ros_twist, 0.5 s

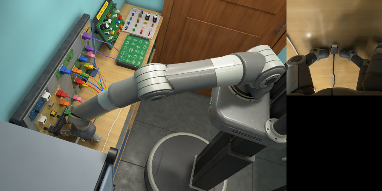R 648 231 803, 5 -8 -100, 100 -3 5, 25, tips 0 -25 157, 30 123 159, 0 23 160, -30 125 157. Base. Camera 342 651 1946, 8 -56 -83, -95 -31 11

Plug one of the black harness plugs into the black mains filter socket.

twist: {linear: {x: 0.000, y: 0.000, z: 0.000}, angular: {x: 0.00, y: 0.00, z: 0.00}}
gripper: {position: 0.014}
thumb: {thumb_x: 0.000, thumb_y: 0.002, thumb_z: -0.002}
index: {index_x: 0.000, index_y: -0.005, index_z: 0.004}
middle: {middle_x: 0.000, middle_y: -0.013, middle_z: -0.004}
ring: {ring_x: 0.000, ring_y: -0.005, ring_z: 0.002}
cmd_vel: {linear: {x: 0.000, y: 0.000}, angular: {z: 0.000}}
